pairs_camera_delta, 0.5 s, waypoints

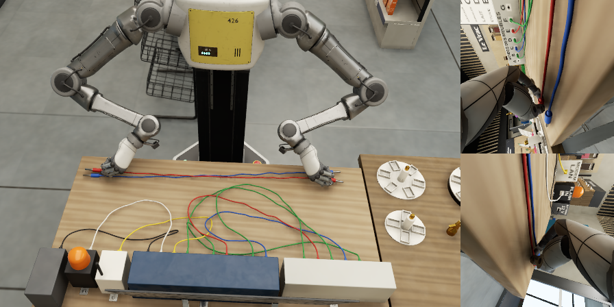R -453 59 1553, -84 32 44, -5 76 -65, 0, tips 17 42 133, 18 58 134, 7 48 68, -11 47 60. L 361 92 1546, 82 40 41, 3 -75 66, 0, tips 16 -37 133, 23 -60 133, 7 -48 69, -11 -45 61. Base. Camera 1246, 3 -65 -76

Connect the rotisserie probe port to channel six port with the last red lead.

R: position x=+4 y=-12 z=+7 rotation rx=+0.2 ry=+0.1 rz=-0.2 grip=+1 thumb thumb_x=+0 thumb_y=+10 thumb_z=-3 index index_x=+1 index_y=-8 index_z=-3 middle middle_x=+0 middle_y=+1 middle_z=-1 ring ring_x=+0 ring_y=+0 ring_z=-1 | L: position x=-2 y=+0 z=+3 rotation rx=+1.1 ry=-0.7 rz=+0.5 grip=-1 thumb thumb_x=+3 thumb_y=-24 thumb_z=-10 index index_x=-2 index_y=+19 index_z=-9 middle middle_x=+0 middle_y=-1 middle_z=+0 ring ring_x=+0 ring_y=-2 ring_z=-1 | base forward=+1 left=+0 turn_left=+0.0
